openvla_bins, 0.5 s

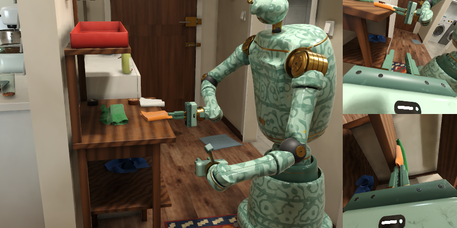R -3 8 1679, -98 6 -18, -1 -95 -30, 4. L 124 179 1378, -19 -14 97, 98 -5 18, 31. Base. Camera 1324, 0 -95 -31

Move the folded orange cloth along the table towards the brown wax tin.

122 118 159 128 128 128 1 128 128 128 128 128 128 71 128 128 128
